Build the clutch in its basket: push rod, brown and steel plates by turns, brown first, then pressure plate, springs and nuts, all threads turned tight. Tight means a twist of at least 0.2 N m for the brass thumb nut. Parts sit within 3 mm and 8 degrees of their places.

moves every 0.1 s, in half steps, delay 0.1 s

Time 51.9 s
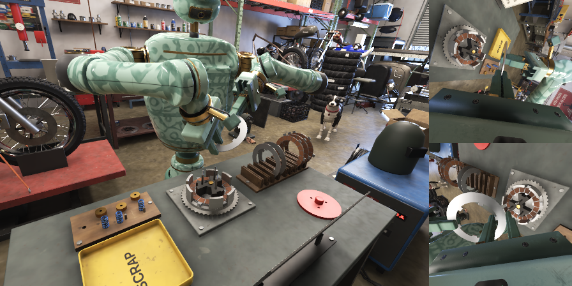C525 R505563375533581548471557423023e421524380 L512550392454558432468418452002e597533468

hold
hold
L500500500500500500518
hold
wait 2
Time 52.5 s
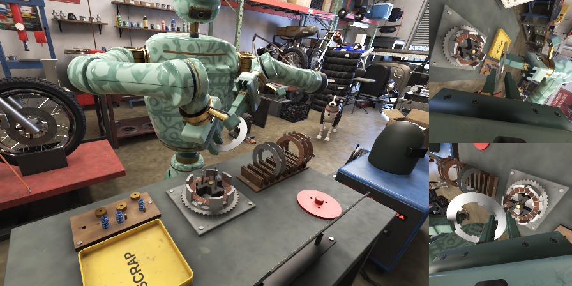C525 R505563375533582547470557423023e421524380 L512550391454558432468418452020e597533468

L506490511
L519474530
R499502502497500501500 L536472547504502495500e529468548
R496506498493500506500 L555486555514504489500
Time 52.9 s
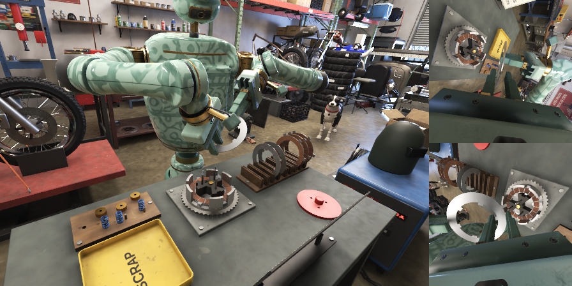C525 R505563375533582547471557423023e421524380 L514547394454557432468418452020e599532471

R493512495487500510500 L566502553519508482500
R491520492482500512500 L569518548523510477500
R489522491479500513500 L568524543526512476500
R489522491480500515500 L568524543528512477500
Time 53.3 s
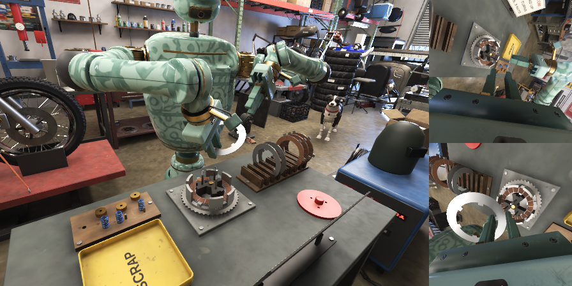C525 R504566374528588539467547418023e421522380 L528547405459570442456429445020e605524483

R489522491480500515500 L570524544528512475500
R489522491478500515500 L570524544526512474500
R487522490478500515500 L570524544526510476500
R489520491478500515500 L570524544526510476500
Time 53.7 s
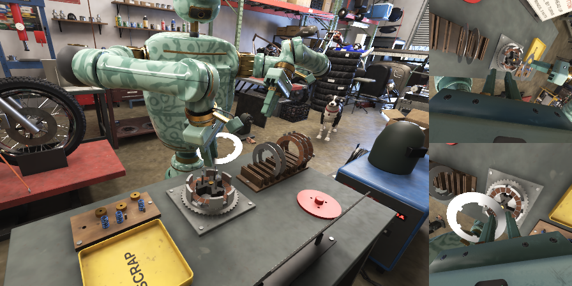C525 R501572371518595525463530412023e422519380 L542552415468586461440449438020e607520490

R488520493478500515500 L569524546526512474500
R489522491479500517500 L570522544526512474500
R489528491480500515500 L570520544526512474500
R492540494484498511500 L573520543526510474500
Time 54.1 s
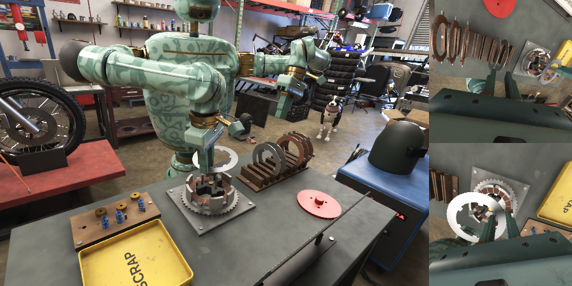C525 R499577369506599508460510409023e424517380 L557557424481596480428472436020e608517495

R495548498490498507500 L567534540526510476500
R496548498 L555556535521508481500e502500510
R498540499 L537562525515506487500e502508505
R499532502 L517552512e502514501
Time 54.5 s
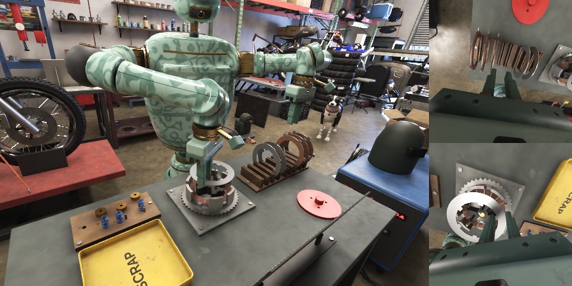C525 R498587368500600500461500408023e427520380 L571565432496600498421495439020e608515498

R499518502 L503532503e501512498
L499514502e500504500
hold
hold
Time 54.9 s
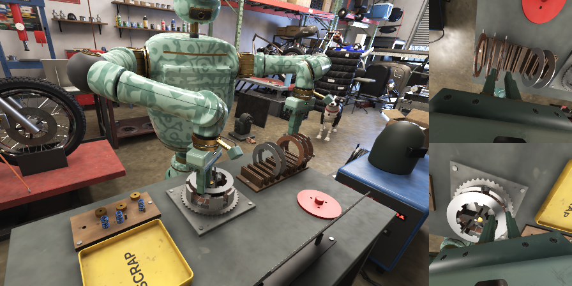C525 R497592368500600500461501408023e427523380 L574573434499600501420499440020e608517498

hold
R498500499 L503518499
R496504500498500499500 L503536497
R497512501 L503538499
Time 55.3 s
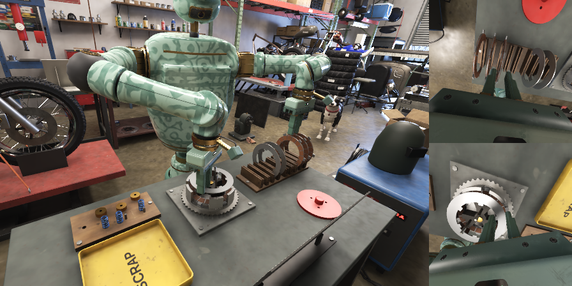C525 R497592368501600500461501408023e427523380 L574575434499600501420499440020e608518498

R499520502 L500530500
R499526502 L499518502
R499526502 L499506502500502500500
R500524500
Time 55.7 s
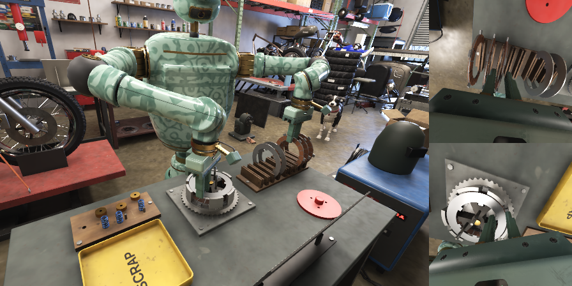C525 R497596368501600500461500408023e427525380 L574582433499600501420499440020e608521498

R500522500
R499512502
hold
hold
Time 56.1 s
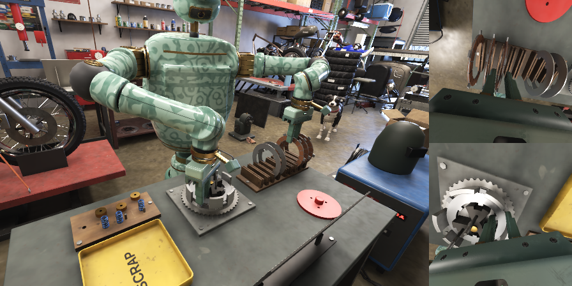C525 R497601368501600499461500408023e427528380 L574582433499600501420499441020e608521498

hold
R499500502502500501513 L500498500500500500480
hold
hold
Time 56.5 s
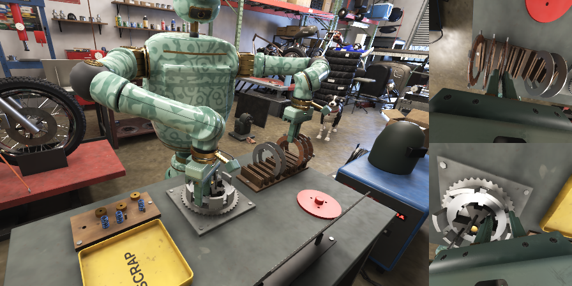C525 R497601368500600500461500408036e427528380 L574582433499600501420499441003e608521498

hold
R500492500 L499484502
R500478500 L500458500
R500458500 L500432500
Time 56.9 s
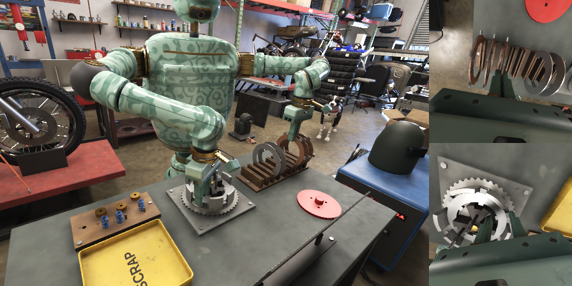C525 R497600368500600500461500408036e427528380 L574579433499600501420499441004e608520498

R500442500 L500414500
R500434500 L501402498
R500432500 L501396498501498498500
R500432500502500496500 L492400492499498502500
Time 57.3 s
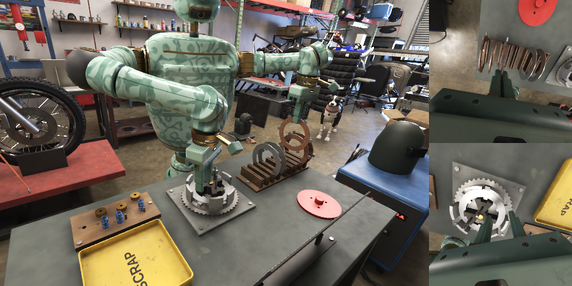C525 R497587368501600500461500408036e426521380 L575560433499600501420499441004e608513498

R501434503506500492500 L476406481494500508500
R505444504510500487500 L454430467488500517500
R507462505514500484500 L431470452481500524500
R507474503515500480500 L422500444479500528500e499522471
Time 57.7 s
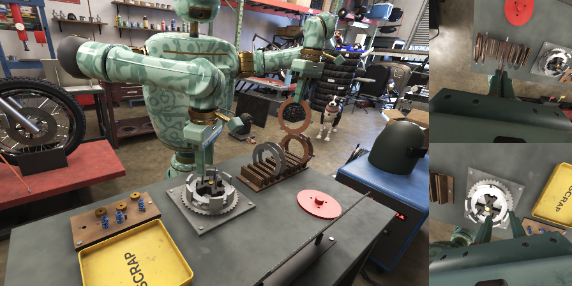C525 R498574368508600505461508408036e423515380 L567543428490599494420489441004e606506494

R509478504515500480500 L419512440478500530500e500526470
R507478505515500480500 L416514442476500531500e498540469
R507478505513500480500 L416514442476498531500e498546469
R507476505513500481500 L416514442476498531500e495544467
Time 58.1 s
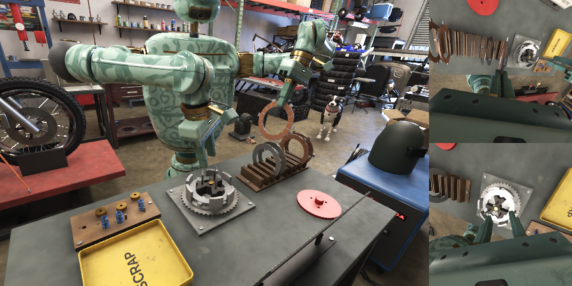C525 R500569369522596517464524410036e418518380 L550545415469593478426463445004e605512487

R507476505514500482500 L416512443476500531500
R507476505515500480504 L417512444476500531500
R507476505515500480500 L418512442476500531500
R507478505513500481500 L419512445477500532500
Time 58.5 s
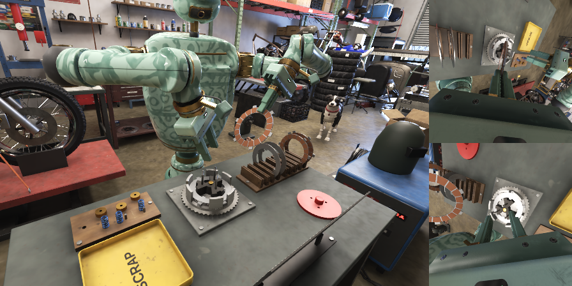C525 R501564370536590527468538413040e414520380 L532547402450579463437438453004e603521479

R507480505512500483500 L421510446478500530500
R505484504510500487500 L432508455480500526500
R501488503506500492500 L449506467485498520500
R501492503504500495500 L469504480490498513500
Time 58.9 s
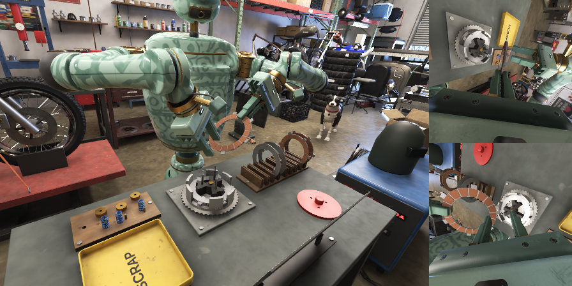C525 R502560370545583534473549417040e411523380 L517549391437562453451421463004e599533471

hold
hold
hold
hold
R505510502499498497500
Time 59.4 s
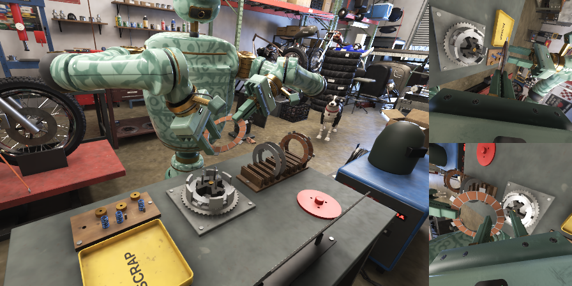C525 R503560371546582535474550418040e411524380 L515550389435558451454418465004e598536469

R511518505497496497500
R511518505497498497500
R508514506
R505508504
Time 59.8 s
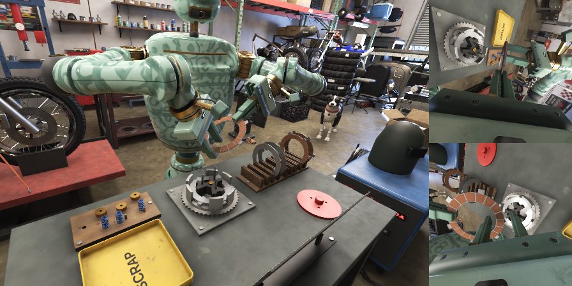C525 R504563371547581535476550417040e412526380 L515550389435558451454418465004e598536469

R502504501
hold
hold
R499498502500498500460
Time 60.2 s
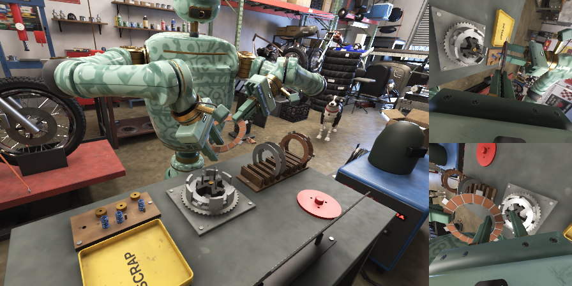C525 R505564372547581535476550417040e412527380 L515550389435558451454418465004e598536469

hold
hold
R499500502
hold
hold
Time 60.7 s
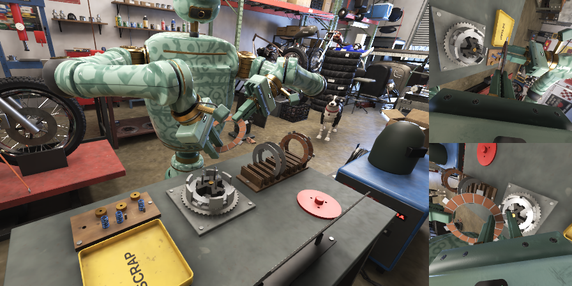C525 R505564372547581535477550416026e412527380 L515550389435558451454418465004e598536469

hold
L499498502500500500517
hold
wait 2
L509490508
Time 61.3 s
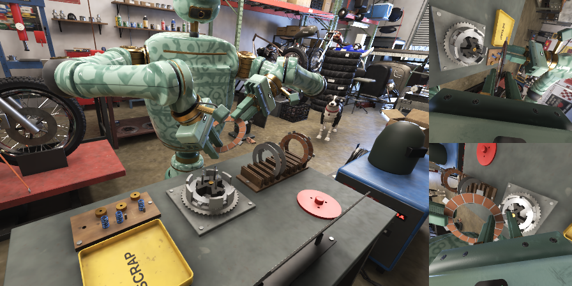C525 R505564372547581535477550416026e412527380 L515550389435558451454418465021e597536469

L530474522
R500502500497500503500 L544472535503500493500
R496508498493502510500 L551488538513500481500
R491514496489502515500 L547508536520502474500
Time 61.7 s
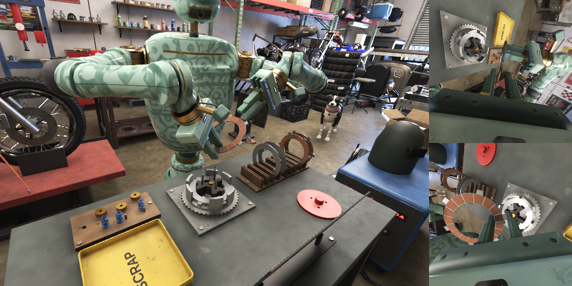C525 R505565372546582534476549416026e412526380 L520546393436559451452420464021e601533474

R486520492485500520500 L542522529524500471500
R486524492483500523500 L536526527524500471500
R485524494482502525500 L536526527523500468500
R485524494482502525500 L536526527523500468500
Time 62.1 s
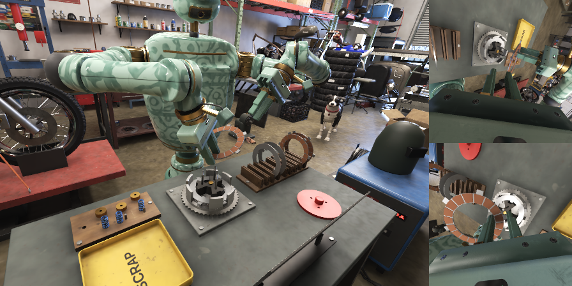C525 R503569370534591525470536412027e415523380 L529549400449578463438437453021e602525476

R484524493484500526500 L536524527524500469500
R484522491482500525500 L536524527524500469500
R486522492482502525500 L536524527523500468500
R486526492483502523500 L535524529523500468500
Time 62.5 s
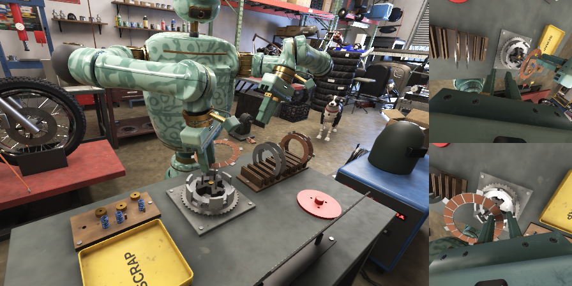C525 R499575368517598512464517409026e420518380 L537555406469592478426462444021e600517473

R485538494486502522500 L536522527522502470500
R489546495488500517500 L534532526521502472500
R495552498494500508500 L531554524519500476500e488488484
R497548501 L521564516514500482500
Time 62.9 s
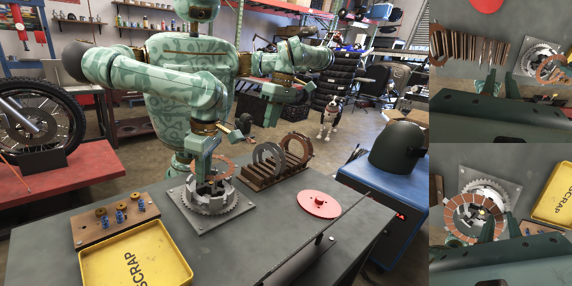C525 R497583366501600501461501408026e426518380 L545561412490599494420489441021e598511470

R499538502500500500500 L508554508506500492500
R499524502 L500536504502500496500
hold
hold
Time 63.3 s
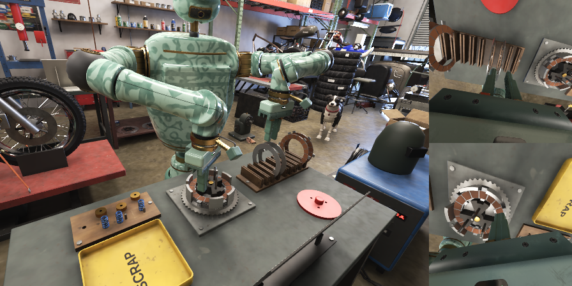C525 R497592366500600500461500408000e427522380 L548573414499600501420500440021e597514468

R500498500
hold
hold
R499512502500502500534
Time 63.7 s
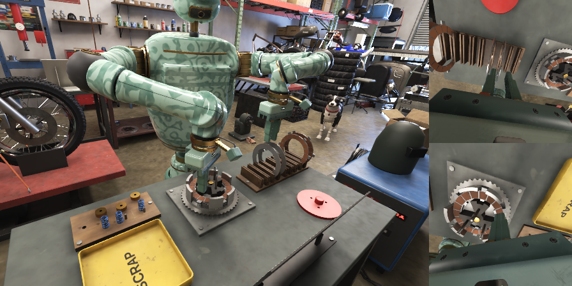C525 R497592366500600500461500408000e427522380 L548573414499600501420500440021e597514468

R497524501
R497528501498502499500
R497526501
R499522502
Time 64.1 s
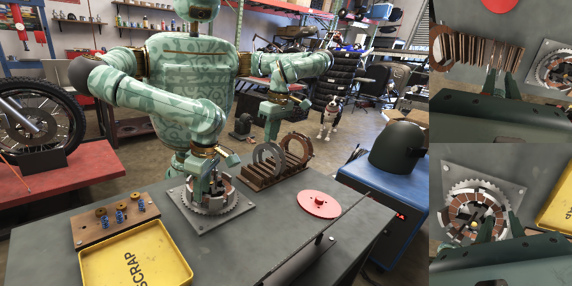C525 R496597366500600500460500408034e427525380 L548573414499600501420500440021e597514468

R500518500
R500510500
hold
hold
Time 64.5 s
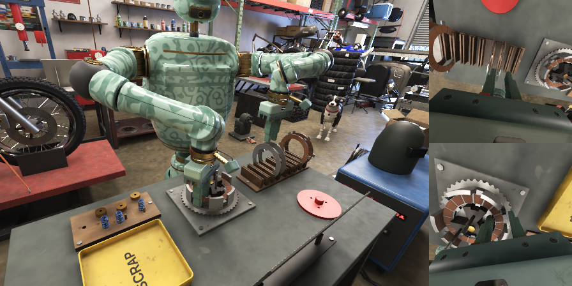C525 R496600366500600500460500408034e427527380 L548573414499600501420500440021e597514468

R499500502500500500466
hold
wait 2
R500498500
R500490500
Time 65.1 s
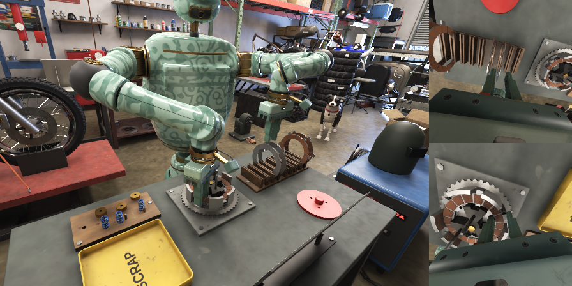C525 R496600366500600500460500408026e427527380 L548573414499600501420500440021e597514468

R499484502
R499486502
hold
hold
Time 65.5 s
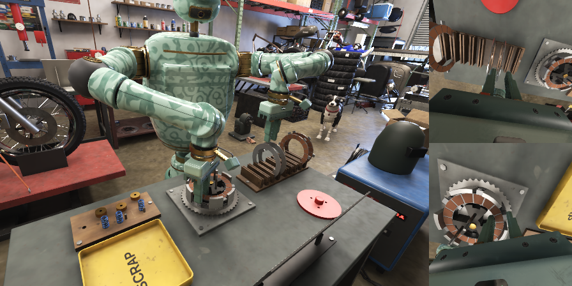C525 R496598366500600500460500408026e427526380 L548573414499600501420500440021e597514468

hold
R500500500501498498500 L499520502
R502504501 L498538504
R502510501 L498542504
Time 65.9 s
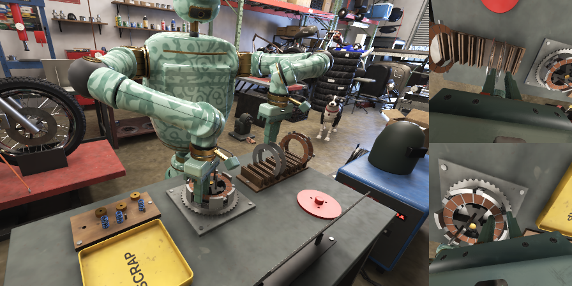C525 R496598366501600500460500408026e427526380 L548576414499600501420500440021e597515468

R500512500 L499532502
L499518502
R499500502
R499500502
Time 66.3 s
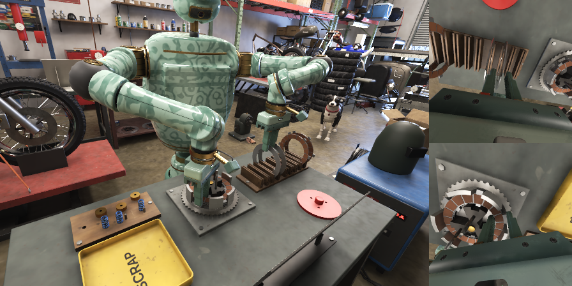C525 R497600366501600500460500408027e427527380 L548582414499600501420500440021e597519467

hold
hold
hold
R499500502500500500510 L500500500500500500480
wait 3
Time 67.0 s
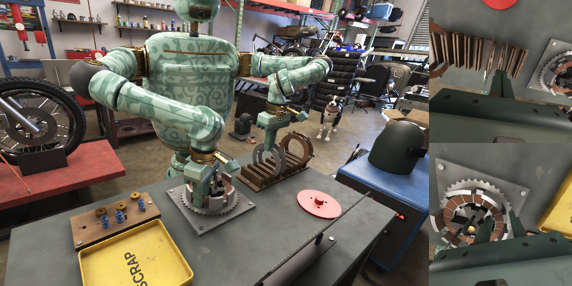C525 R497600366501600500461500408036e427527380 L548582414499600501420500440002e597519467

R500490500 L499484502
R500474500 L499456502
R500452500 L500428500
R499436502 L500408500
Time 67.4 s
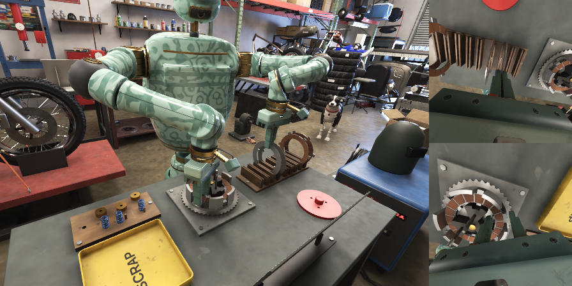C525 R497598366501600500460500408036e427526380 L548578414499600501420500441002e597516468

R499426502 L493402495497498503500
R502424501503500499500 L481406487490494509500
R503430503506500496500 L468426479482490516500
R506442507513500490500 L458462475477490523500
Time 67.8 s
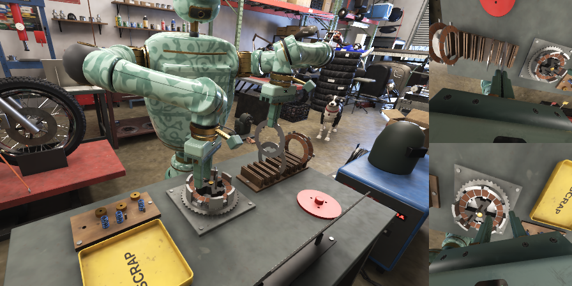C525 R497583366501600500461501408036e425517380 L546558413496600497421495439002e596507469

R509454508521498487500 L453488473474490524500
R509466508522498485500 L451496472474488526500
R509474508522500485500 L451496472474488526500
R509476510522500485500 L450494474474488526500
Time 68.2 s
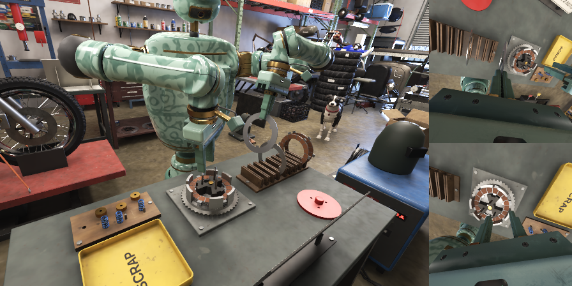C525 R498572368510599513462516409036e423515380 L537553407480596478429471436002e598512470

R510476511521500487500 L451494472474488526500
R510474511522500485500 L451494472474488526500
R510474511522500485503 L453494473472490525500
R509474510522500485500 L453492473472490525500
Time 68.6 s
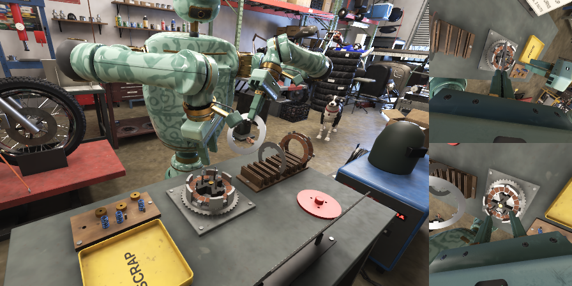C525 R501567370520594529465535413036e422517380 L526552400467584458443446438002e599520470

R509474510521500487500 L452492475474488526500e499540497
R508476508518500488500 L454492475474488526500e494540493
R506480507516500489500 L459492478477490523500e492540492
R504488506512500492500 L470494485482494516500e491532492
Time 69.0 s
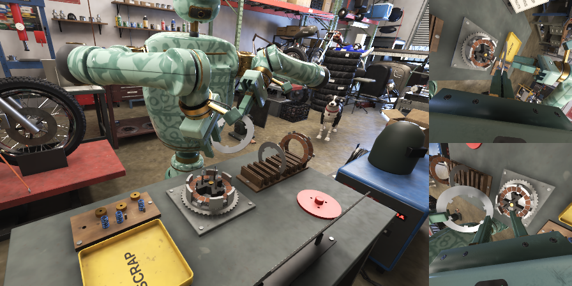C525 R503561372529586543469551419039e422519380 L516550394457567439460426447002e598529469

R503492503 L482496492489496510500
hold
hold
hold
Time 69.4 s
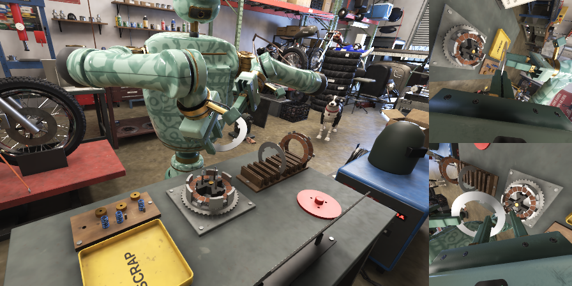C525 R503560372531582548471556422039e422520380 L512549392455557432469418452002e597534468

hold
R499498502501500498500
R499500502
R501508507
R505514513501500498500
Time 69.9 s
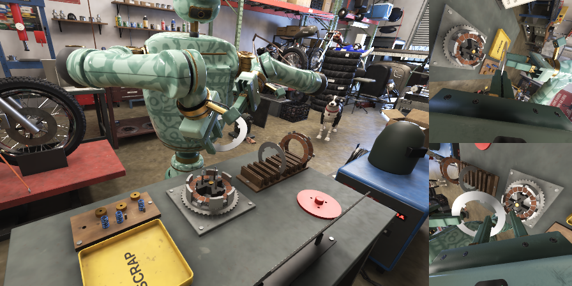C525 R503560372532582548471557423039e421520380 L512549392455558432468418452002e597534468

R507514514
R507512510
R504508506
hold
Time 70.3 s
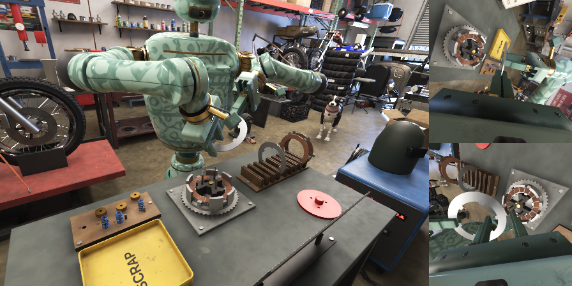C525 R505563375533581548472557423039e421522380 L512550392455558432468418452002e597534468

hold
R499498502500500500460
R499500502
hold
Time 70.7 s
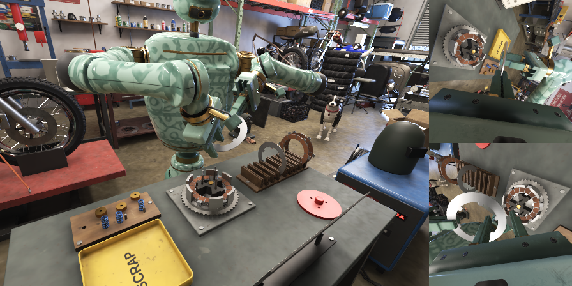C525 R505563375533581548472557423038e421523380 L512549392455558432468418452002e597534468

hold
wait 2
L499498502498500499518
hold
hold
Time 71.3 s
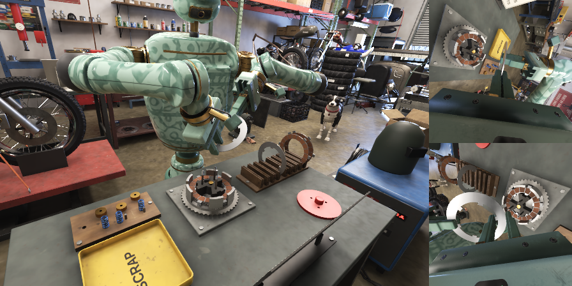C525 R505563375533581548472557423023e421523380 L512550392455558432468418452006e597534468

hold
L506490511
L519474530
R498500499497500501500 L538472547504502495500
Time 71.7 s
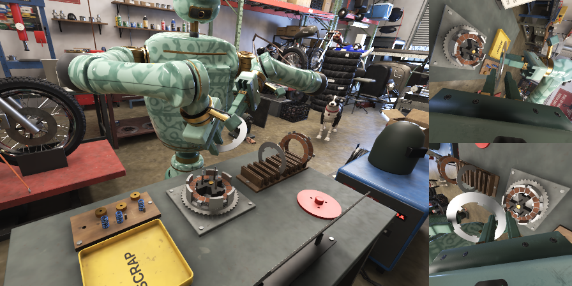C525 R505564375532581548472557423023e421523380 L513549393455557432468418452020e598534469

R496506498491500505500 L558486556514506489500
R493514495487500510500 L572504556521508483500
R490520493484500512500 L576516551523510477500
R489522491478500515500 L575524548526512476500
